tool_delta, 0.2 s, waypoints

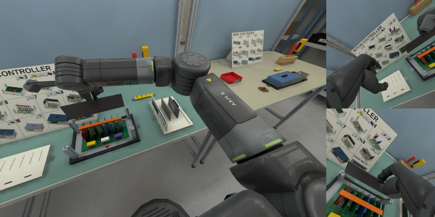R -287 340 374, -4 100 6, -39 -7 92, 0, tips 14 41 124, 23 54 125, 6 54 125, -10 43 56, -22 42 51. L -473 231 173, 0 100 0, 40 0 -92, 30, tips 15 -15 124, 15 -78 126, 6 -44 74, -10 -40 66, -22 -38 59. Base. Camera 503, 2 70 71, 100 -2 0

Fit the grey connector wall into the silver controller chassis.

R499500503501499501500t501518493i498490496m500492496r500500500l500500500 L500500500500500500499t500501500i500500500m500500499r500500500l501500500 B500500500
